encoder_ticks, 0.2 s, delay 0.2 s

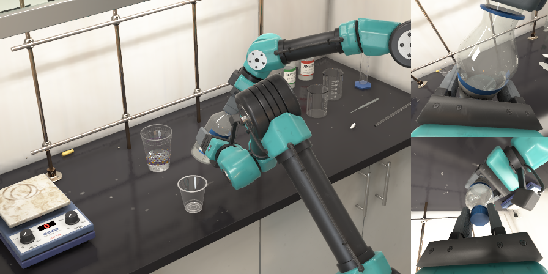R joints -29 37 81 -7 45 -4, 691 34 241, 30 39 -87, -58 80 15, 32. L joints -17 40 114 1 -57 132, 726 79 144, 96 -29 -3, -27 -84 -47, 69. Camera -581 1095 1123, 69 -52 -51, -62 -79 -3
1717,2467,2972,1965,2556,2007,32,1858,2506,3347,2065,1402,3547,69

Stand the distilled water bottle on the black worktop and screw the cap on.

1715,2466,2976,1961,2548,2546,26,1857,2505,3346,2068,1405,3548,63
